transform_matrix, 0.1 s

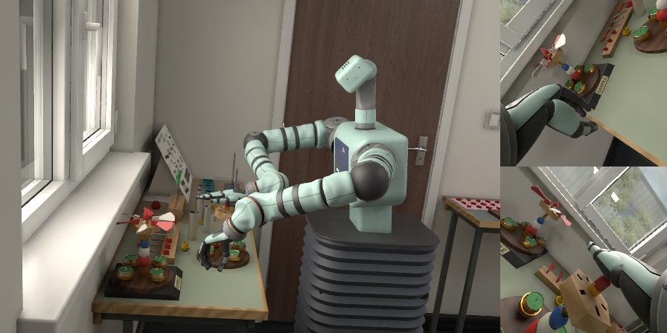R 491 70 148, 47 0 -88, 88 1 47, 24, tips 46 87 62, 22 121 81, 4 126 89. L 499 377 113, 0 0 -100, -91 42 0, 19, tips 13 -24 105, 20 -55 105, 5 -55 105. Base. Camera 532 1634 689, -8 -97 -23, -99 6 9
right matrix: -0.010 0.881 0.472 0.491 1.000 0.010 0.002 0.070 -0.003 0.472 -0.882 0.148; gripper: 0.024; thumb: 0.046 0.087 0.062; index: 0.022 0.121 0.081; middle: 0.004 0.126 0.089
left matrix: -0.425 -0.905 0.003 0.499 -0.905 0.425 0.004 0.377 -0.005 -0.001 -1.000 0.113; gripper: 0.019; thumb: 0.013 -0.024 0.105; index: 0.020 -0.055 0.105; middle: 0.005 -0.055 0.105
base: 0.000 0.000 0.000

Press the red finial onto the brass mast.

right matrix: -0.011 0.882 0.470 0.491 1.000 0.011 0.002 0.070 -0.003 0.470 -0.883 0.137; index: 0.022 0.122 0.080; middle: 0.004 0.129 0.085
left matrix: -0.427 -0.904 0.003 0.499 -0.904 0.427 0.004 0.377 -0.004 -0.001 -1.000 0.113; index: 0.020 -0.055 0.106
